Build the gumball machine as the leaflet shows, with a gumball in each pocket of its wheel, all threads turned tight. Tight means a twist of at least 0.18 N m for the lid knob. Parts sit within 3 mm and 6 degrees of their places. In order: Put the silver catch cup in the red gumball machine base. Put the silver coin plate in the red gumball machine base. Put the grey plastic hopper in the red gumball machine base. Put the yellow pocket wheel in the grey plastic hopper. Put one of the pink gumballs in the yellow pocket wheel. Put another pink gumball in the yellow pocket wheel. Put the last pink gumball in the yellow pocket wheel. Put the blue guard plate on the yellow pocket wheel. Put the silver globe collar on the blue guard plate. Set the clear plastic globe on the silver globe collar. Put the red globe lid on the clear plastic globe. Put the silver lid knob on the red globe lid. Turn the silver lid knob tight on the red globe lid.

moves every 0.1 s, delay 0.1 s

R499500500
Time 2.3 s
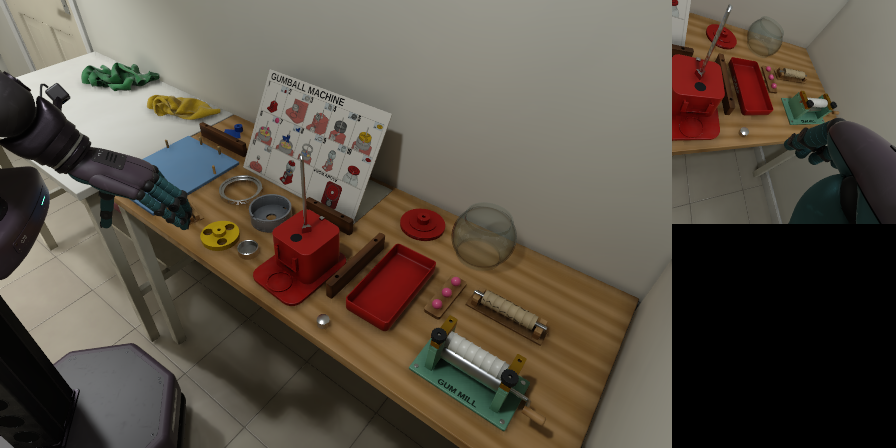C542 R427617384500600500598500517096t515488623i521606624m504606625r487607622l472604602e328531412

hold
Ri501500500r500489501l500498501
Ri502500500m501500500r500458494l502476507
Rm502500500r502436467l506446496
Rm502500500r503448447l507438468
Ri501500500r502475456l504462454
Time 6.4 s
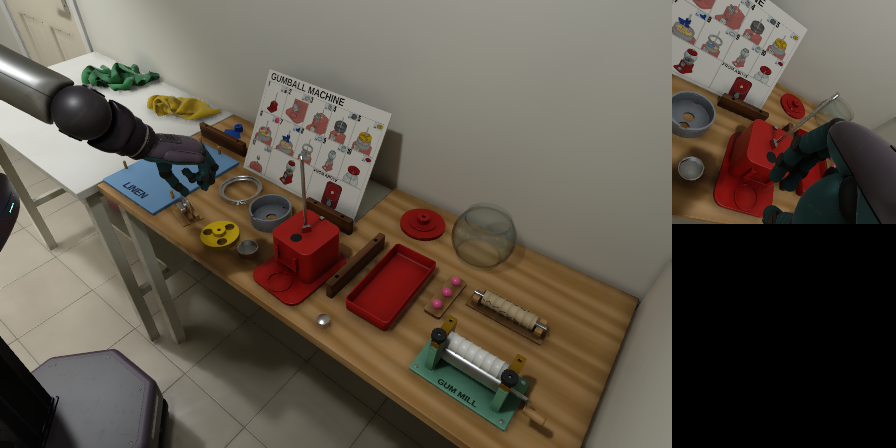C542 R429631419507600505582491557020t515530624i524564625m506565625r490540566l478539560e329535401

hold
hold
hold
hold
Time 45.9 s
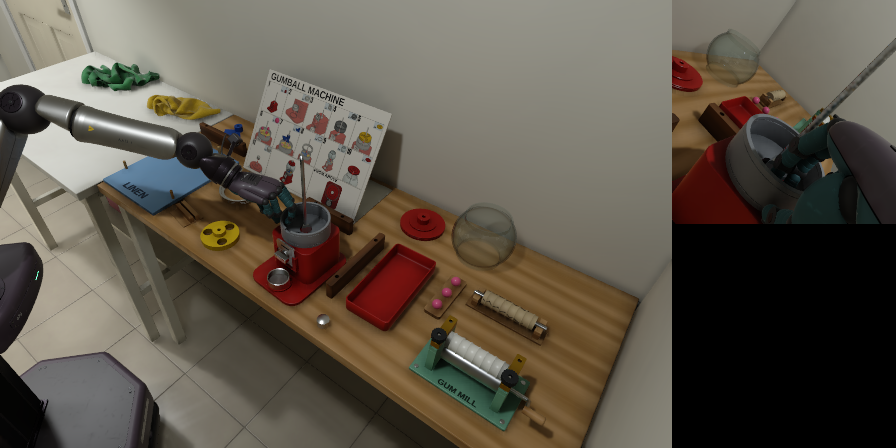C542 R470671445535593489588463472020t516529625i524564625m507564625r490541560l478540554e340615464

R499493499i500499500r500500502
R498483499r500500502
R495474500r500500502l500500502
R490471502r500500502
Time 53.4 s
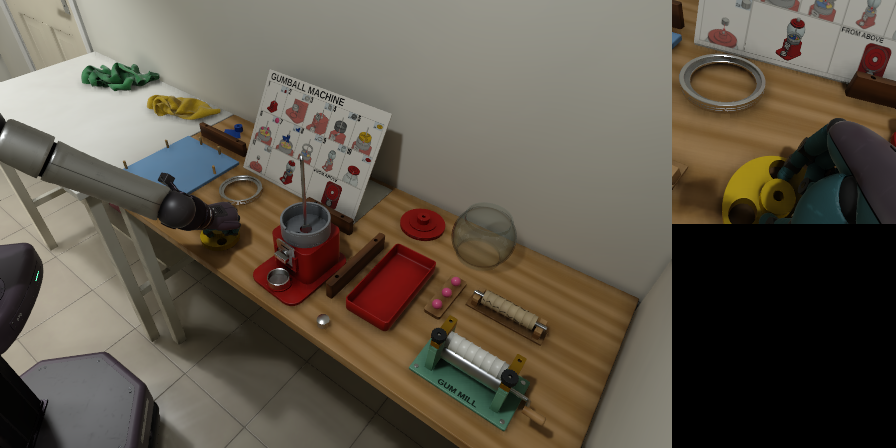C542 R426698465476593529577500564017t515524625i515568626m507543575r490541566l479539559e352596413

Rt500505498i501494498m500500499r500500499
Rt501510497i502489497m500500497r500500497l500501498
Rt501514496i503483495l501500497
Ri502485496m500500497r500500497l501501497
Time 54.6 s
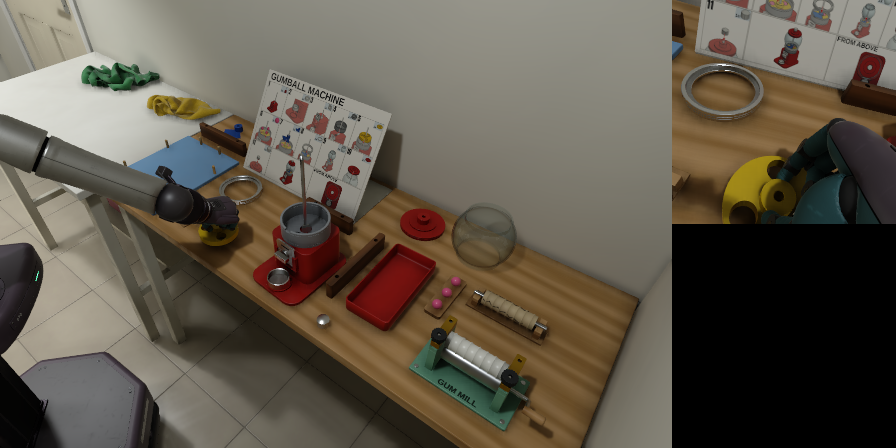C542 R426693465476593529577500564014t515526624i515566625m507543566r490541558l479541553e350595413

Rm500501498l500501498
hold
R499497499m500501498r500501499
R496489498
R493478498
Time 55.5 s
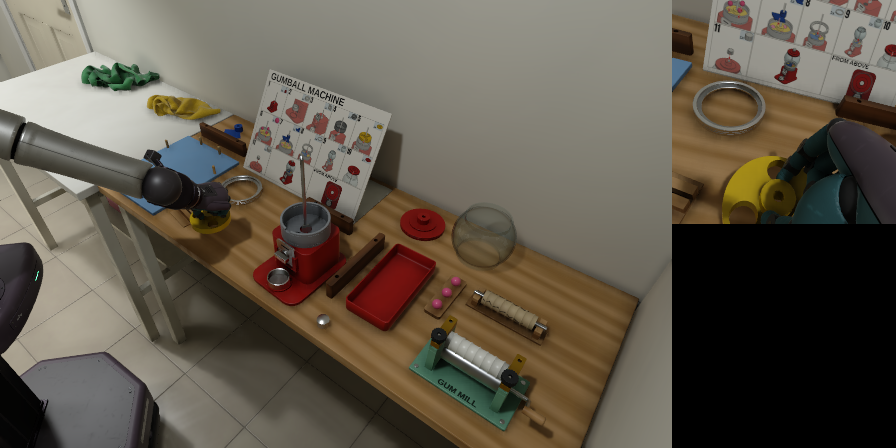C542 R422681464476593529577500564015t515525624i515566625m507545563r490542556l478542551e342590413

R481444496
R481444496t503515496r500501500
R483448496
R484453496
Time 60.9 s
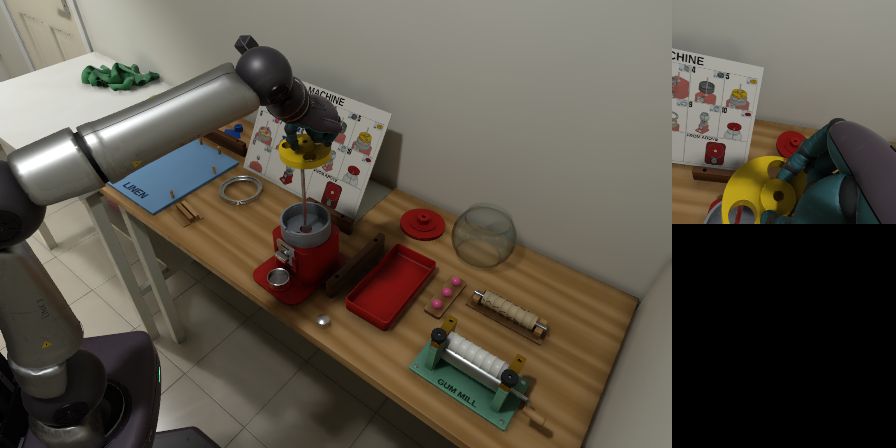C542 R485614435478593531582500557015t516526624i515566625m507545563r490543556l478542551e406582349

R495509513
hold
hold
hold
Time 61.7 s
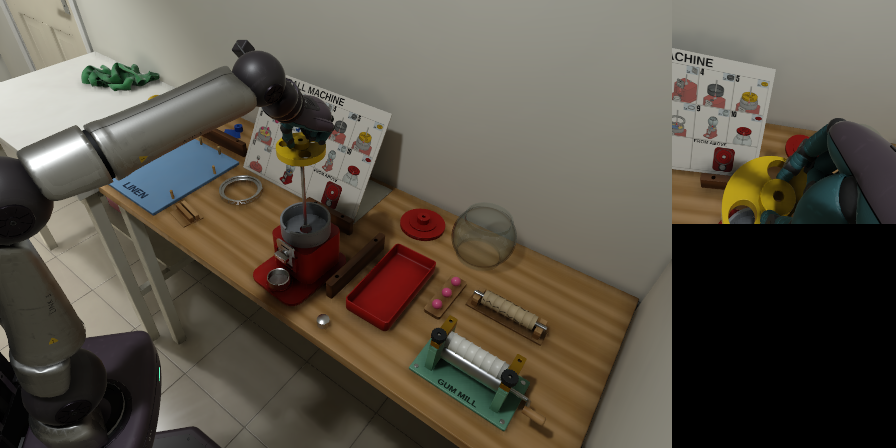C542 R483619442480593531582498557015t516526624i515566625m507545563r490543556l478542551e406582350

R500509499
R499507499
R499505498
R499505498
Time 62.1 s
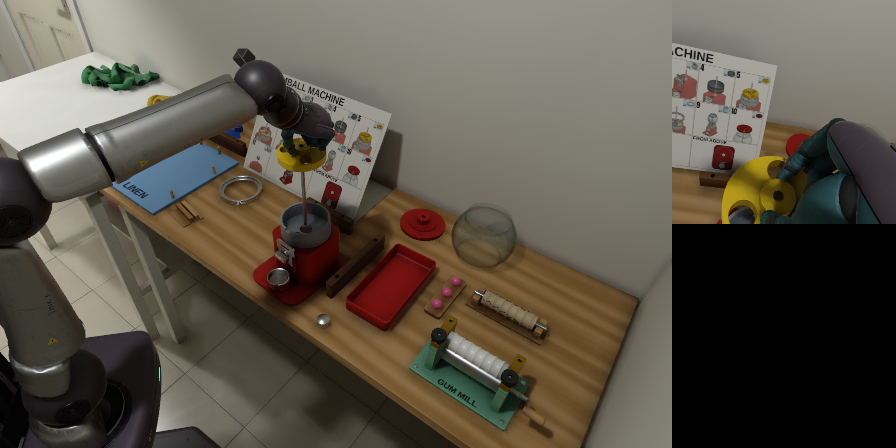C542 R483622442480593531582498557015t516526624i515566625m507545563r490543556l478542551e406582350

hold
R499501499
hold
hold
hold
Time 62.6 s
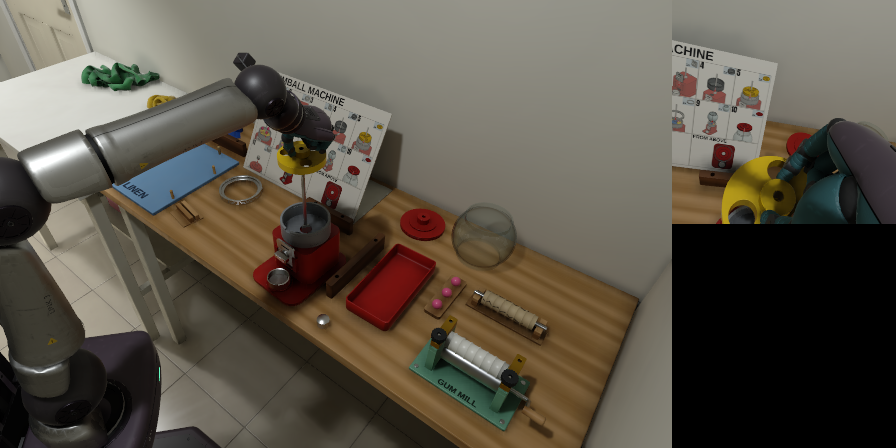C542 R483623442480593531582498557015t516526624i515566625m507545563r490543556l478542551e406582350

R499512499
R499525499
R499537499
R499541498
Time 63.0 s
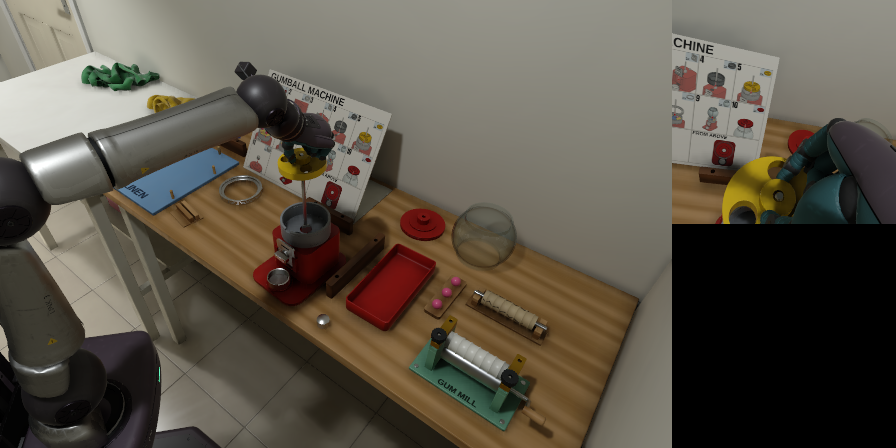C542 R483630442480593531582498557015t516525624i515566625m507545563r490543556l478542551e406582350

R499544498
R499544498
R499544498
R499544499
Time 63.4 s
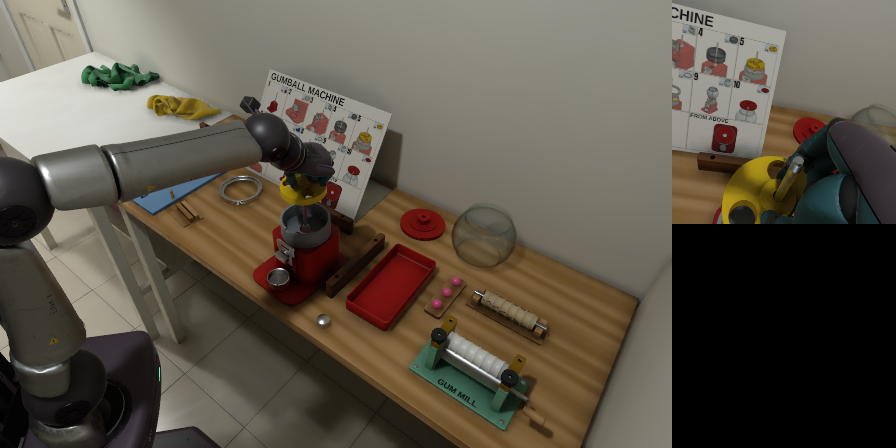C542 R483644442480593531582498558015t516525624i515566625m507545563r490543556l478542551e407582350

R500543499
R499540499
R499534499499500499500
R499526499
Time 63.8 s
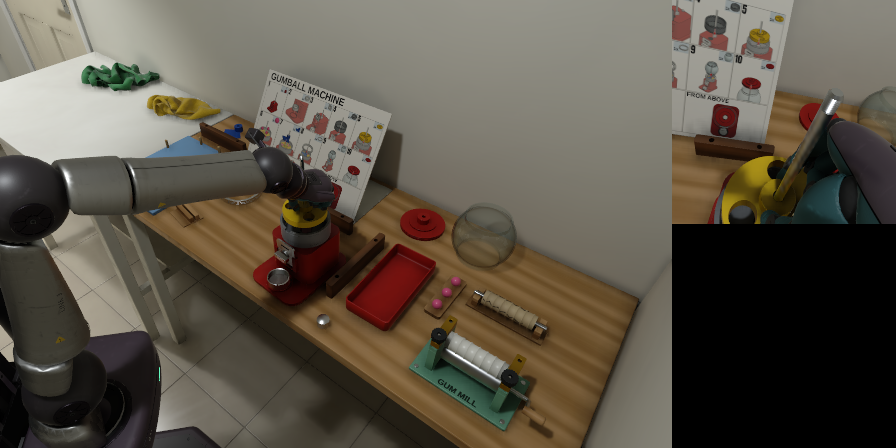C542 R483661442480593531582498558015t515525624i515566625m507545563r490543556l478542551e411583352

R499515498
hold
hold
hold
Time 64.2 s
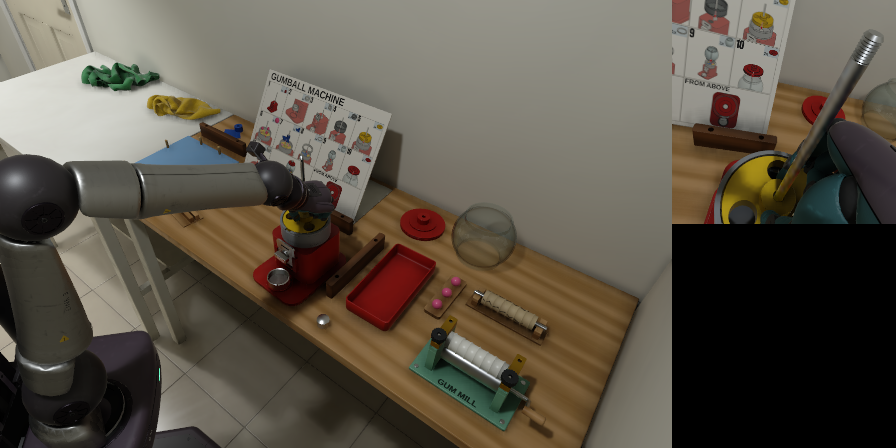C542 R483665442481593530582498558015t515525624i515566625m507545563r490543556l478542551e412584353

hold
R500499499500500501500
hold
R500502499
R499504499
R499506499
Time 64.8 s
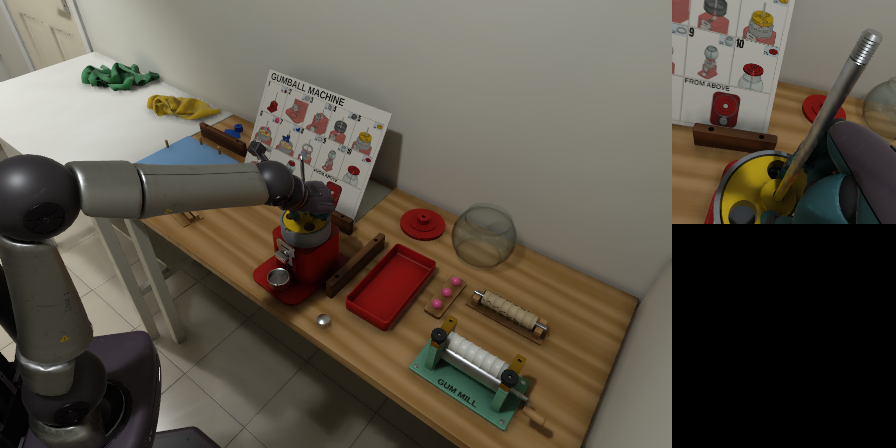C542 R483665442480593530582499558015t515525624i515566625m507545563r490543556l478542551e413584353

R499507499
R499507499
R499507499
hold
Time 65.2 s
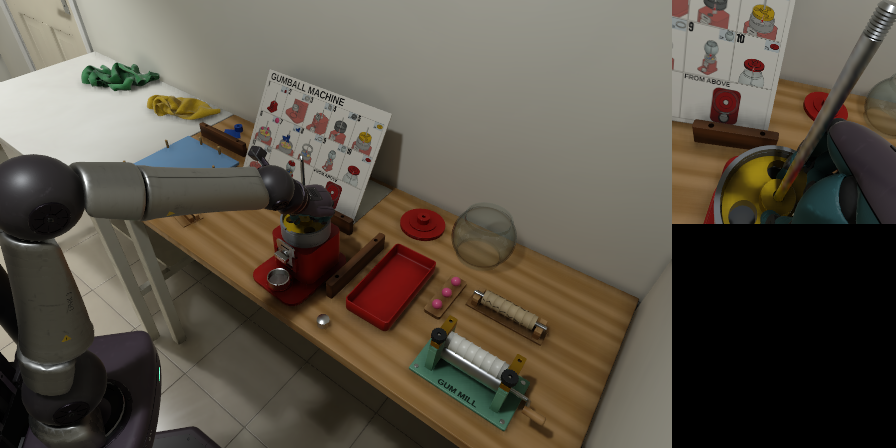C542 R483668442480593530582499557015t515525624i515566625m507545563r490543556l478542551e414584354

hold
hold
hold
Rt501507499i501493498
Rt499500500i500499500
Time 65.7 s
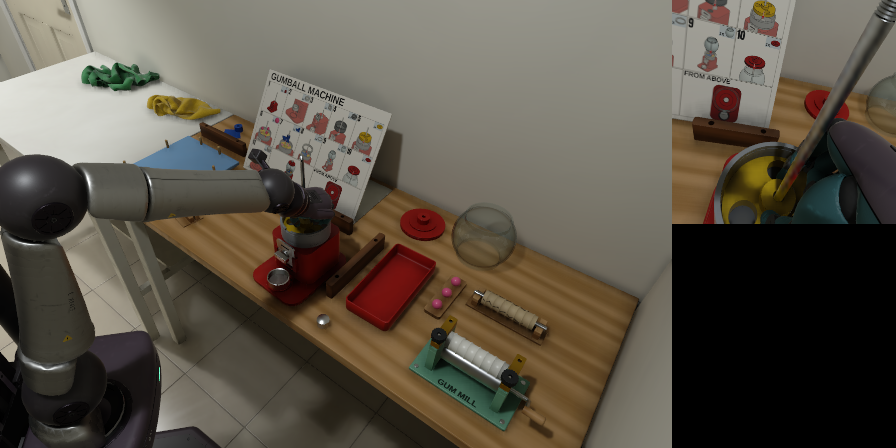C542 R483669442480593530582499558015t515525624i515566625m507545563r490543556l478542551e414584354

Rt500498500i500502500
Rt500496500i500504500
Rt500495500i500507500m500499503r500499502l500499501
Rt500495500m500499506r500498504l501497503
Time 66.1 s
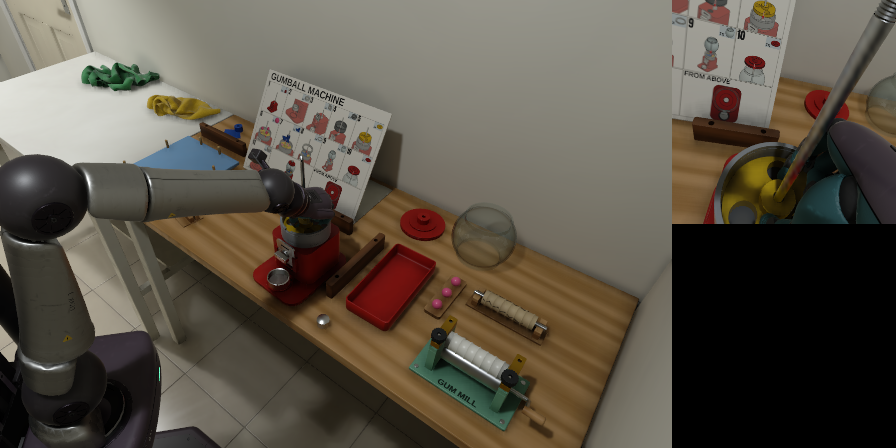C542 R483669442480593530582499558020t515522624i515569625m507545563r490543556l478542551e414584354

Rt500498500r500499503l500499504
Ri500501500m499500506r500499506l500499503
R501495497m499500506l500501504
R503486494r500499505l501499505
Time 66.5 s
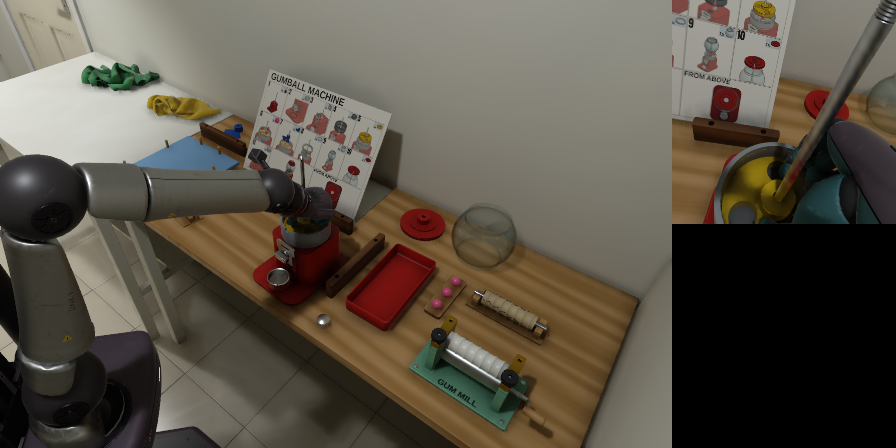C542 R483669442480593530582499558025t515519624i515574626m506543571r490541563l478540555e414584354

R506478489
R510475484m500500501
R516477479498502499500t500503500i500497500
R525480475495506497500t500507499i500492499m500500499r500500499l500500499
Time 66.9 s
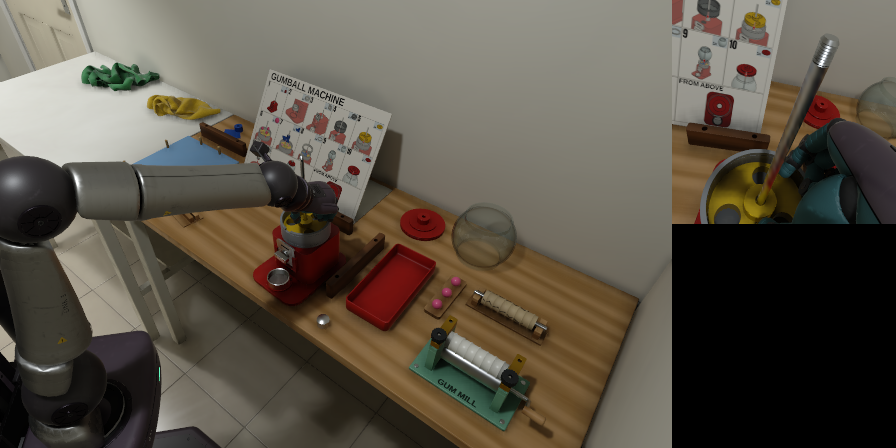C542 R486662438480593530582499557025t515519624i515575626m506543573r490540565l479539559e412583352

R535486473491511495500t500502500i500497500m500500501r500500501l500500501
R545494472488514493500t501507499i501492499m500500499r500500499l500500499
R552504472486515492500t500499500i500502500m500500501r500500501l500500501
R555513473485516493500
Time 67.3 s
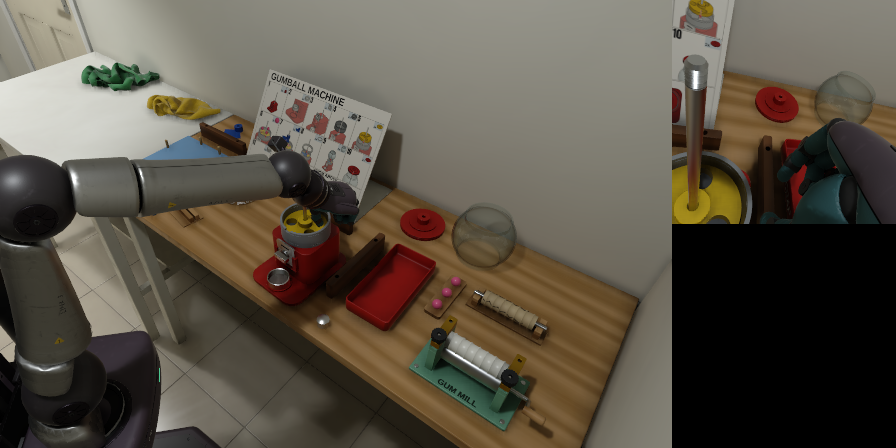C542 R499659429489597522589500547016t515525624i516568625m506543573r490540565l479539559e412584353

R556520476484516493500
R555526479484516494500
R555530482483516494500
R554533485483516495500e531530550
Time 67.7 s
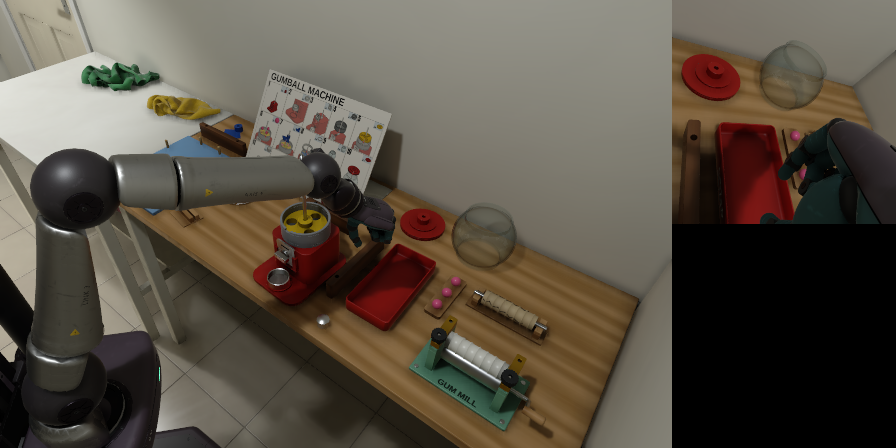C542 R522667419499600501596500526020t515523624i516572625m506543574r490540566l479539560e423590366

R554534487483516496500
R553535489483516497500
R552535490483515498500
R550535490484514498500
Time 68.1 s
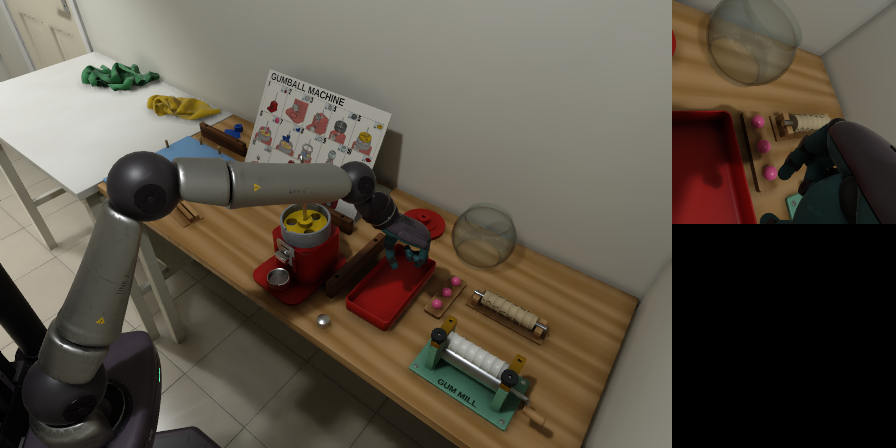C542 R542680415501598480600501507020t515523624i516572625m506543574r490540566l479539560e436604383

R543531491487511499500
R533524492493507499500
R521516494
R510507496
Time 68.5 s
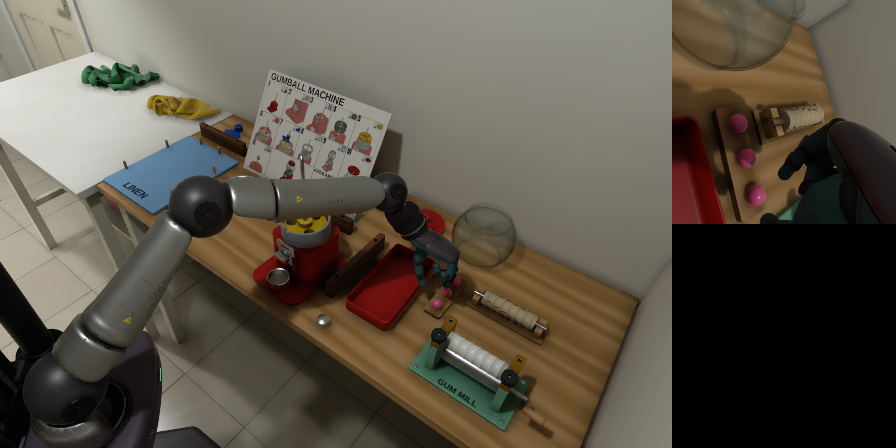C542 R555689412499595469600500497020t515523624i516572625m506543574r490540566l479539560e448619390

hold
R500499500
hold
hold
R499508496
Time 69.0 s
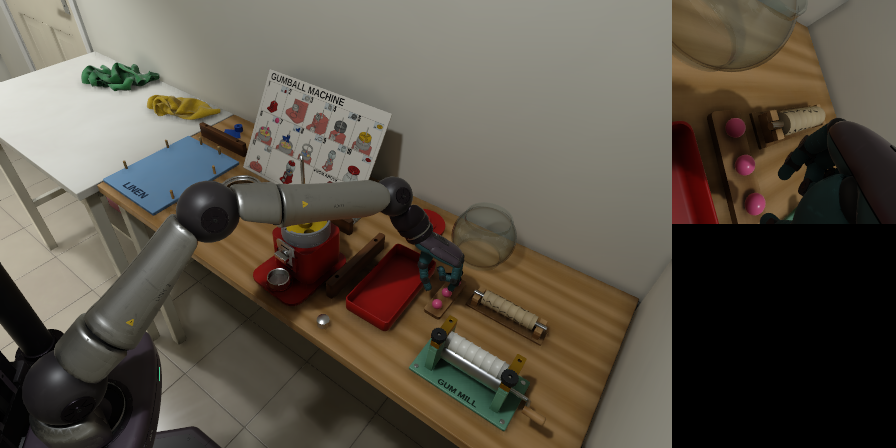C542 R556690412499595470600500497020t515523624i516572625m506543574r490540566l479539560e449620390

R499516494
R499520493499500500500
R499518494
R498515494
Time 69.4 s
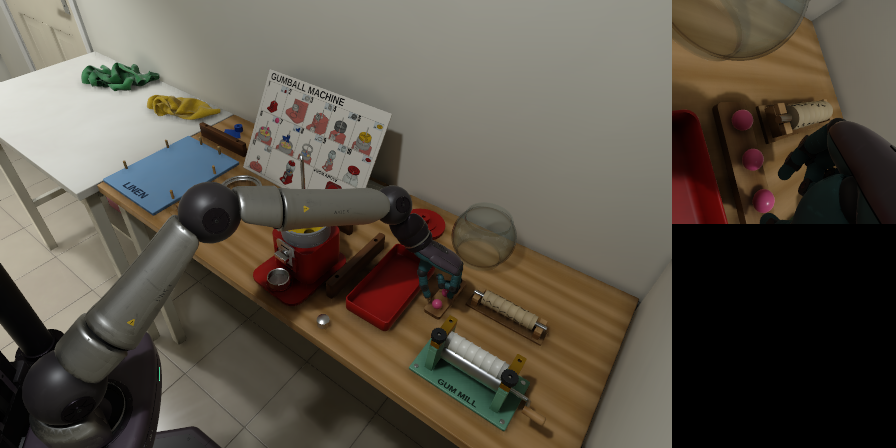C542 R556695410499595469600500497020t515523624i516572625m506543574r490540566l479539560e449621391

R499512495
R499508496
hold
hold
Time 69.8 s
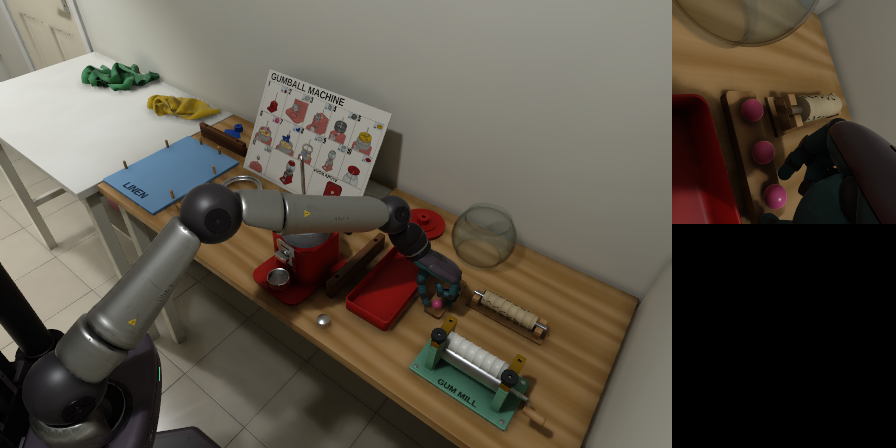C542 R556699409499595469600500497020t515523624i516572625m506543574r490540566l479539560e449622391

Rt500503500i500496500
hold
hold
Rt500503500i500496500
hold
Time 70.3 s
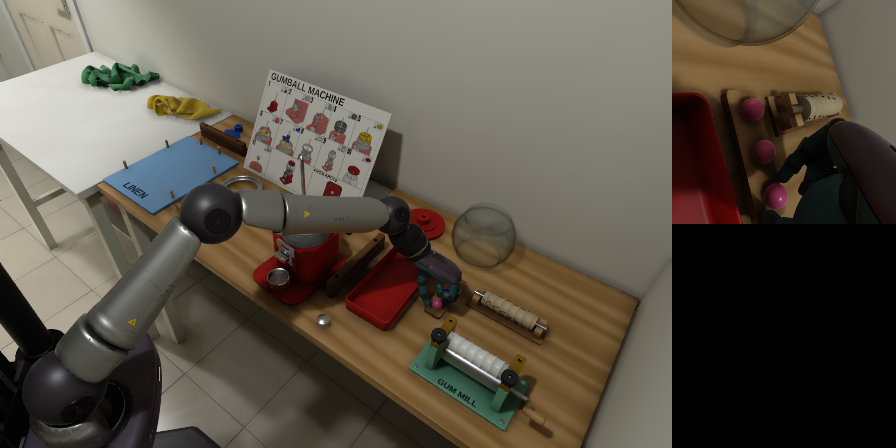C542 R556699409499595469600500497015t515526624i516568625m506543574r490540566l479539560e449622391

Ri500496500
Rt500503501
hold
Rt500499500
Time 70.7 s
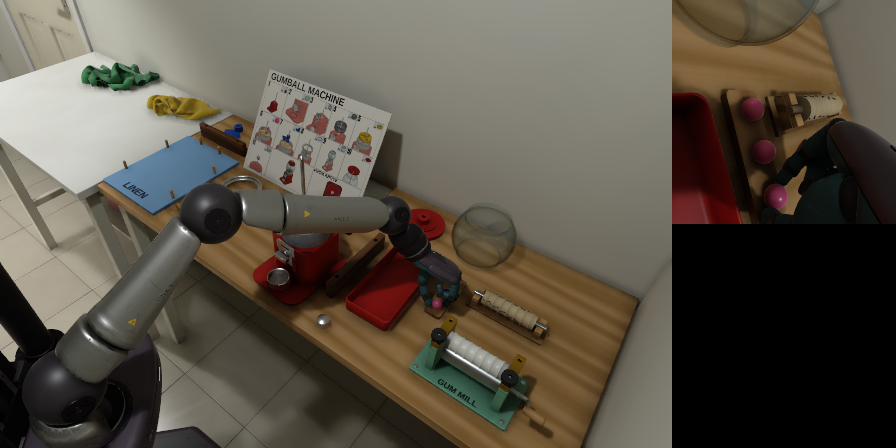C542 R556699409499595469600500497010t515529625i516565625m506543574r490540566l479539560e449622391

Rt500507498i500492498m500500499r500500499l500500499
Rt501514495i502484495m500500497r500500497l501500497
Rt502520494i503480493
R499498499m500500497r500500497
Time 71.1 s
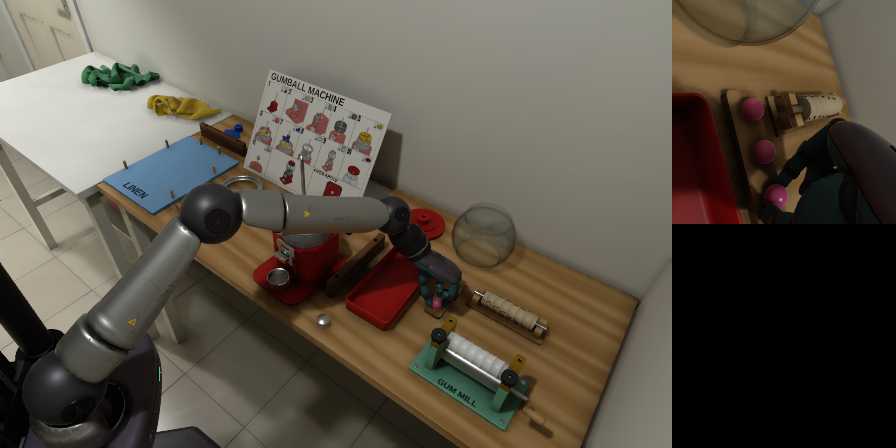C542 R556699409499595469600500497007t515531624i516561625m506543571r490540564l479539557e449622391

R499491499m500500497r500500497l501500497
R499485499t501516495i502484495m500500497
R499486499t501513496i502486496m500500497r500500497
Rt501511496i502488496m500500497r499500497l500500498
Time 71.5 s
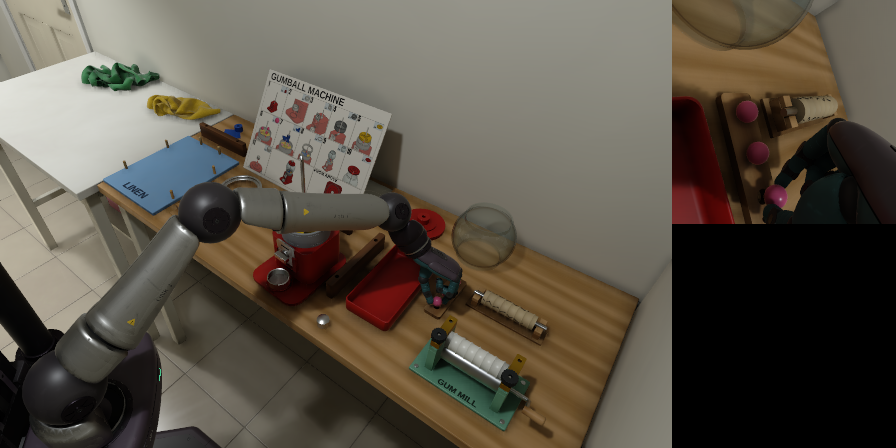C542 R555696409499595469600500497007t515531624i516561625m506543568r491540561l480539555e449621391

R499497499t501509498i502491497m500500497l500500498
Rt501506499i501494498m500500497r500501497
Rt501505499i500496499m500501498l500501499
R499497500501500500500t501505499i500496499r500502499
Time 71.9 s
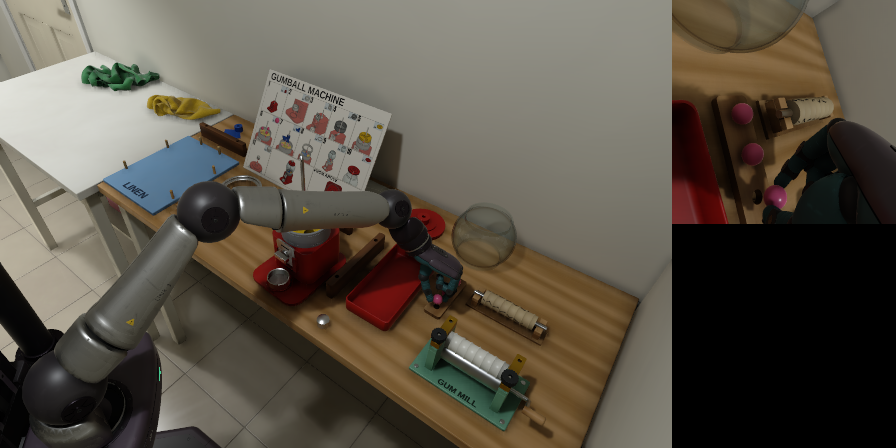C542 R555695409499595469600500497008t515530624i516562625m506543564r491540557l479539553e449621390

R494489504502498500500t500504499i500497499m500501501
R487478509505497500500t500503499r499501501l500501501
R475466514508494500500i500497499m500500502r500500502
R465458515512491500500t500504499i500496499m500500502l500500502
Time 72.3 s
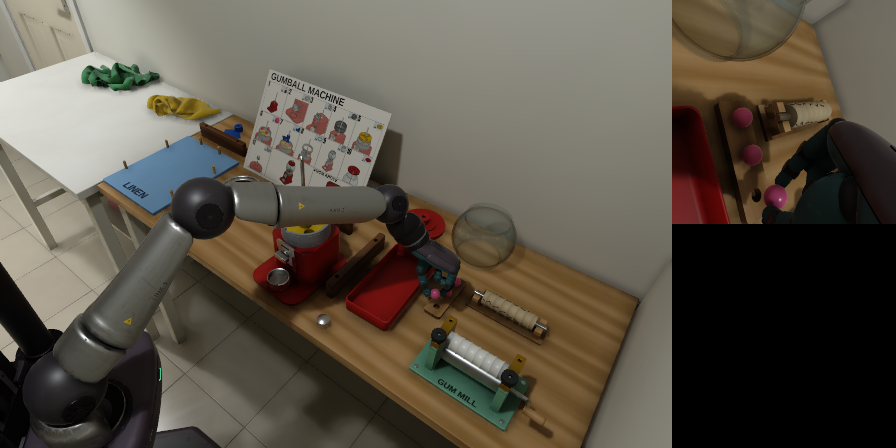C542 R552689412500596473600500500009t515529624i516562625m506544565r490542558l479541553e445615389

R456456514515489501500t501508498i501493498m500500501l500500501
R451457513516488502500t501510497i502490497m500500499r500501499l500500499
R447461512516488502500m500501498r499501498l500501498
R445463510516488503500i501489497m500501497
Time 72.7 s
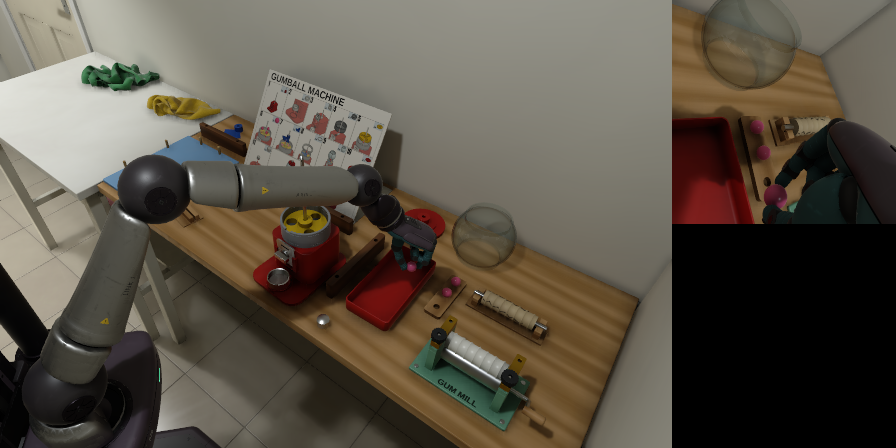C542 R536675418501600492599500514008t515530624i516562625m506544565r490542558l478541553e432598377

R444464509516488503500t500511497i501488496r500501498l500501498
R443465509515488504500t501511497
R442467511511491503500
R442470513507494502500i502490497
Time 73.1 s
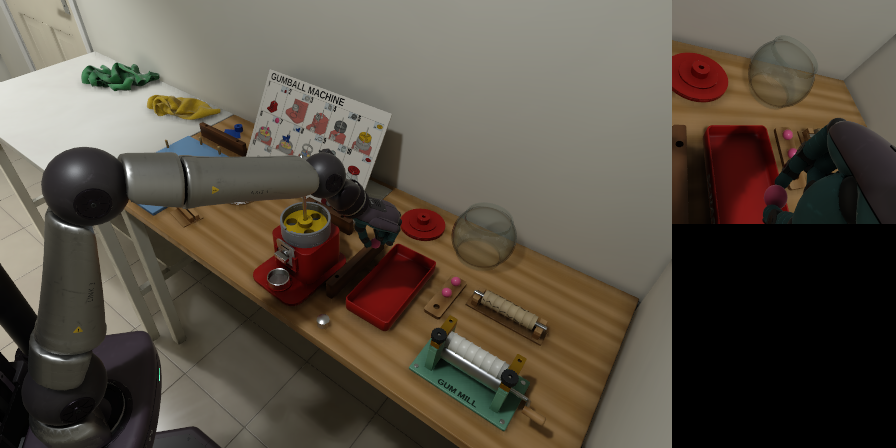C542 R516663422498600509596499528008t515530624i515561625m506545563r490543556l478542551e418587362

R440476517
R440483521
R443496524500500501500t501510497
R450509525t501510498
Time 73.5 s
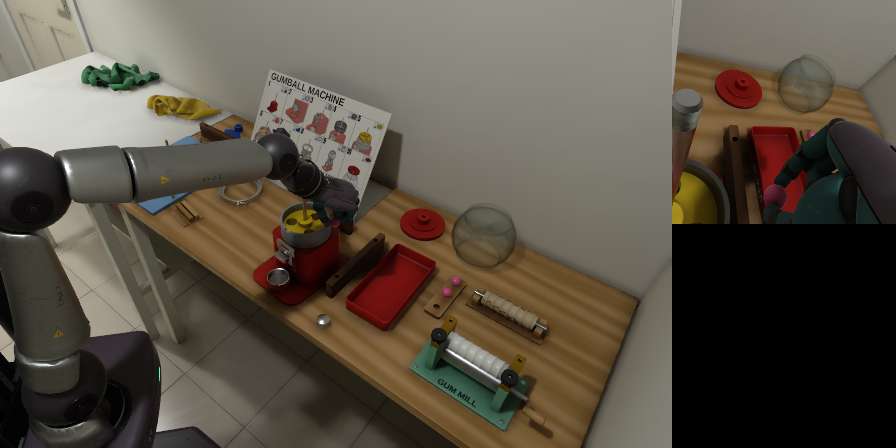C542 R495657430497599512595499530008t515530624i516561625m506545563r490543556l478542551e406583356

R465520519i501491497
R480526511
R491527504t501509498
R497524500t501508498i501492498
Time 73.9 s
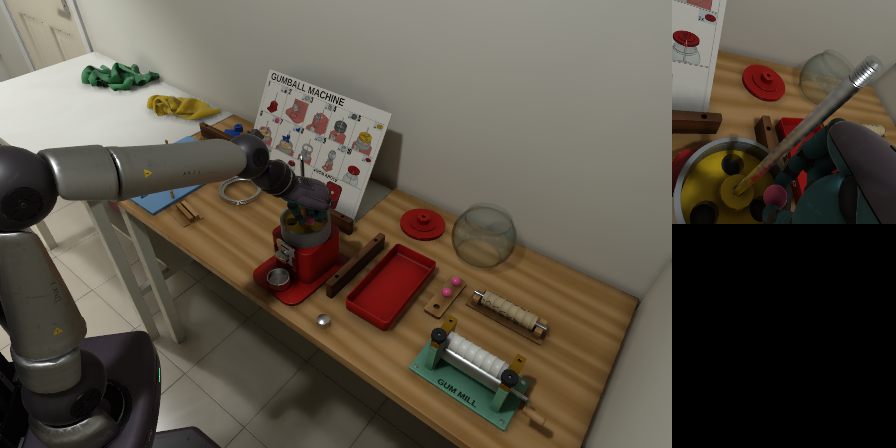C542 R486663435497599512595500530008t515530624i516561625m506545563r490543556l478542551e404583357

R499515499t501507498i501493498
Rt501506498i501494498
R499501499
R499500499t500505499i500495499m500500501r500500501l501500501
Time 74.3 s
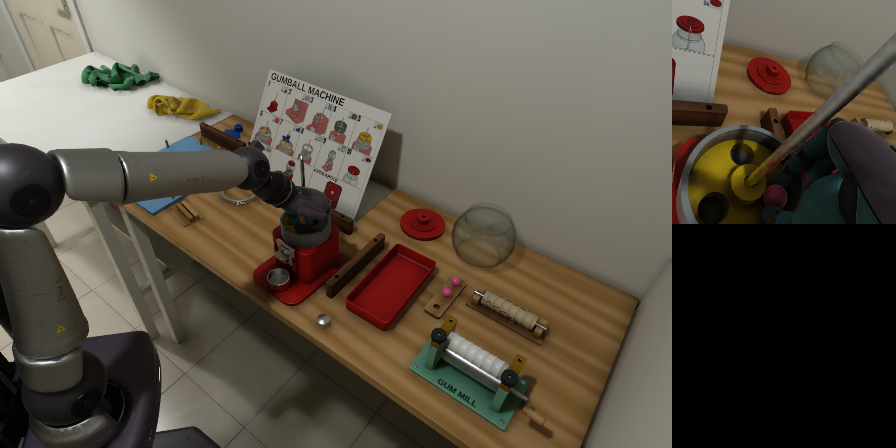C542 R486669435496599512595500530009t515530624i516562625m506545563r490543556l478542551e405583359

Rt501509498i501492498
Rt501512497i501488497r499500500
Rt501511497i502489497
Rt501505499i501495499r500500499
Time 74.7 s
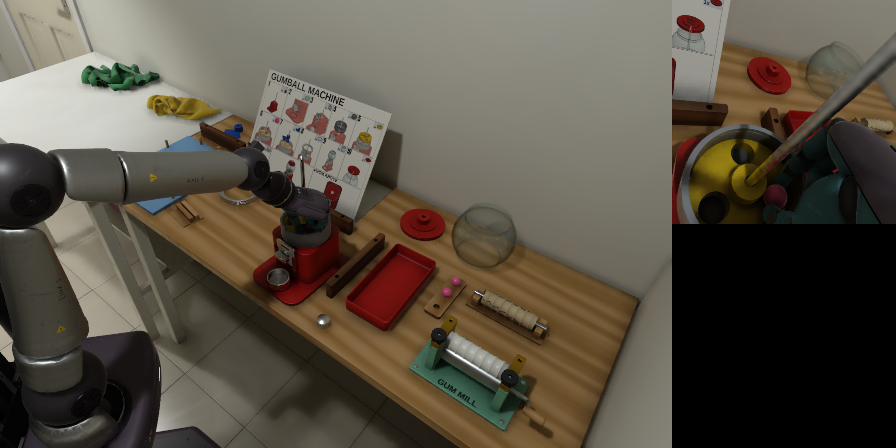C542 R486669435496599512595500530008t515530624i515561625m506545564r490543557l478542552e405583359

Rt500499500i500501500r501500500
Rt500497500i500503500
Rt500497500
Ri500502500
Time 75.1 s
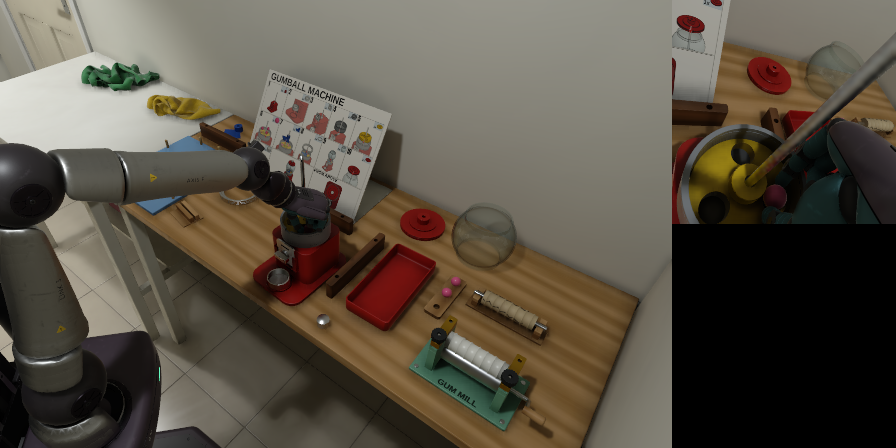C542 R486669435496599512595500530012t515528624i516564625m506545564r491543557l479542552e405583359

Ri499502500m500500502r500499502l500499501
R500493499m500501503r499500503
R500483498m500499506r499498506l501497503
R506475493500501499500t500495500i500505500r499500504l501498504
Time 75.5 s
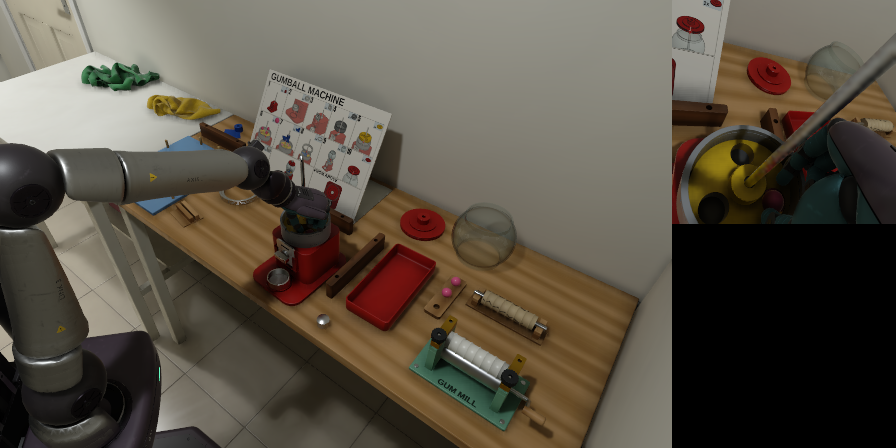C542 R486667435496599512595500530014t515527624i515566625m507545567r490542560l479540553e405583358

R515471484499503498500m500500504r500500503l500499506
R528474474499504498500m500500502r500500502l500501504
R539481467498505497500m500500502l500500503
R548491466498505497500
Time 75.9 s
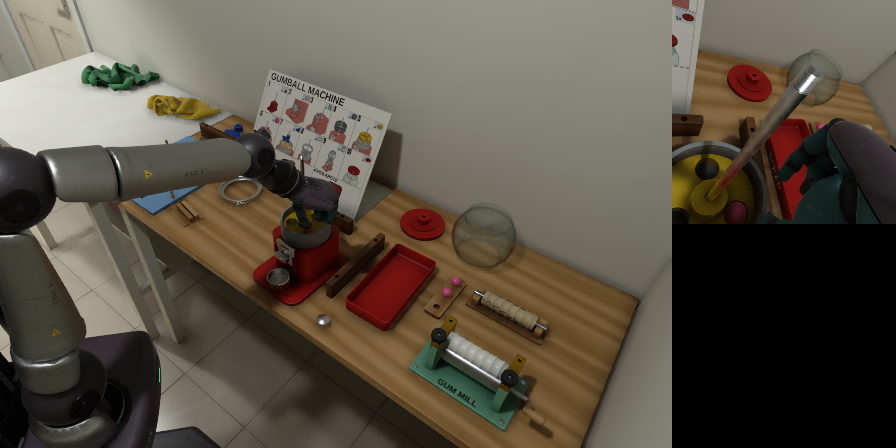C542 R492659429499599511596498527021t515522624i515571625m507545571r490542564l479539559e404583356

R553500468498505497500m500500502r500499501
R555509474498505497500
R556517480498505496500r500499501
R555523486498505496500m500499501r500499501
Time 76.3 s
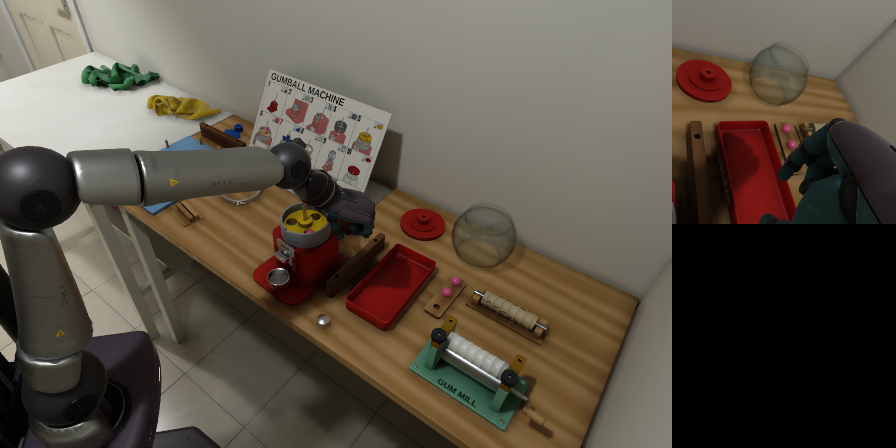C542 R511659419503600508598496521021t515522624i515571626m507544573r490541565l479539559e411584358

R555528491498505496500
R554531494498505497500r500500501
R553533497498505497500
R552534498498505496500
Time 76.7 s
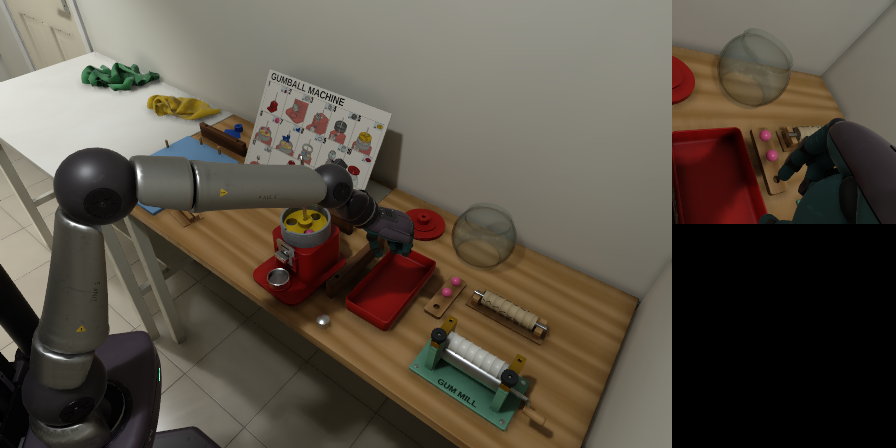C542 R531670416507600505599493515020t515522624i515571626m507543574r490540566l479539560e424590367

R551534499498505496500
R550533499499505496500
R548531499499505497500
R541527499
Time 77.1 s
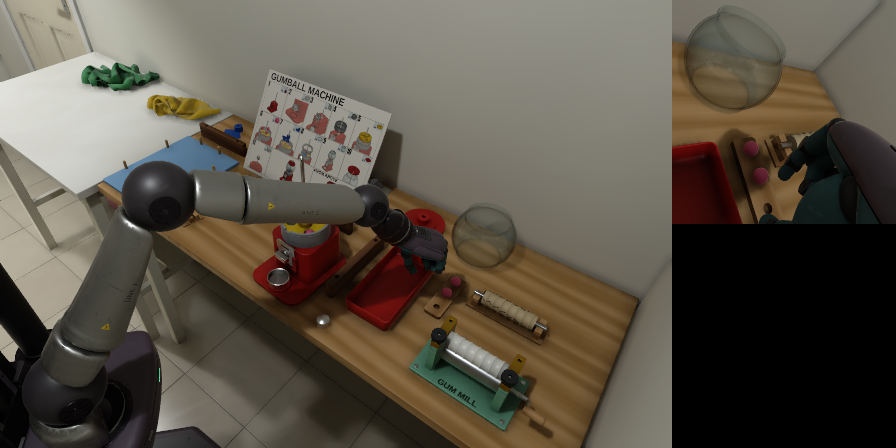C542 R549682416510599502599489509020t515522624i515571626m507543574r490540566l479539560e438601376

R532521499
R520513499
R510506499500500499500
hold
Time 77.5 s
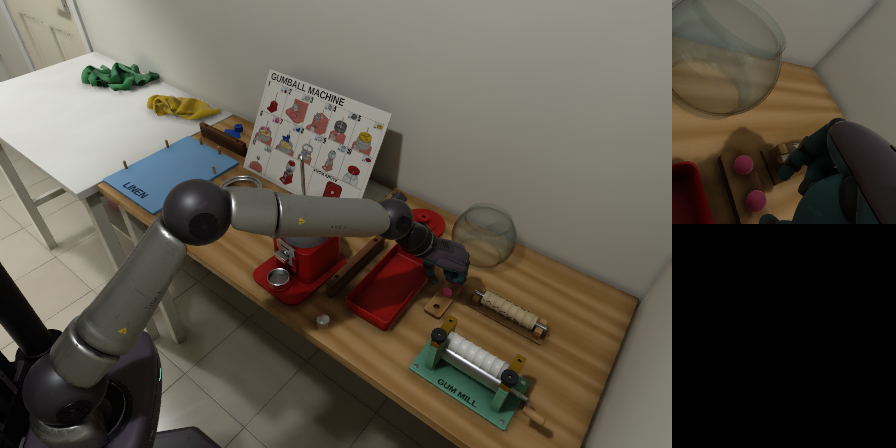C542 R561689416512599501599488507020t515522624i515571626m507543574r490540566l479539560e449612379

hold
hold
R500507499
R501515500
R501520500
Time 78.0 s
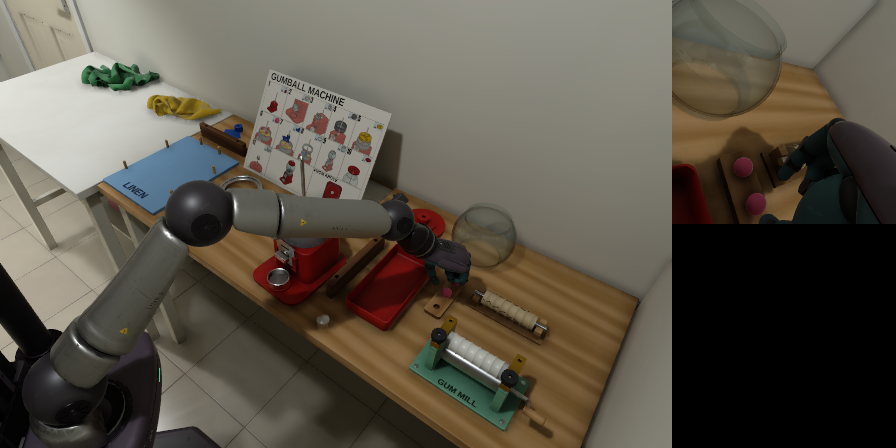C542 R561691416512599501599488507020t515522624i515571626m507543574r490540566l479539560e450613380

R501518500
R501516499
R501513499500500499500
R500509499
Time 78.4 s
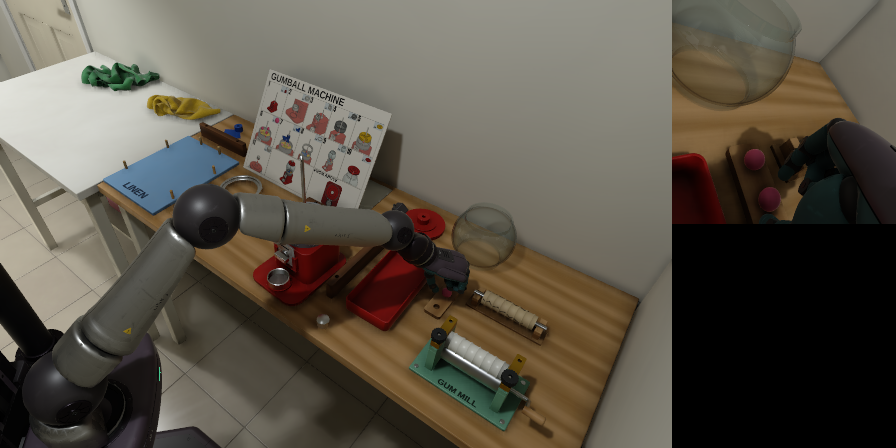C542 R562697417512599501599488507020t515522624i515571626m507543574r490540566l479539560e451615381

hold
hold
Rt500504500i500495500
hold
